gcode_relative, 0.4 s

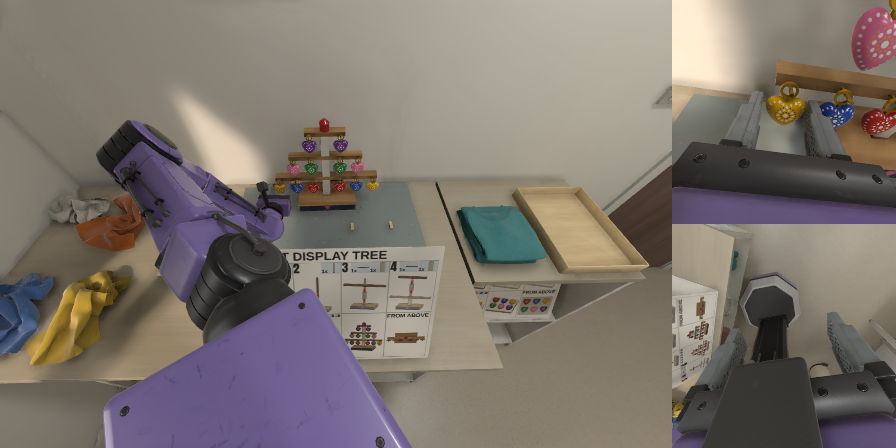R 385 -177 391, 0 0 -100, 0 -100 0, 94. L 277 703 93, 52 82 -24, 84 -54 -2, 47. Base. Head 57 52. Camera 91 64 711, 34 52 -78, 84 -54 0

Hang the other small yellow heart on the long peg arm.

T2 G91 G1 X-11.3 Y-19.2 Z0.3 A-0.4 B0.3 C0.0 S46.7
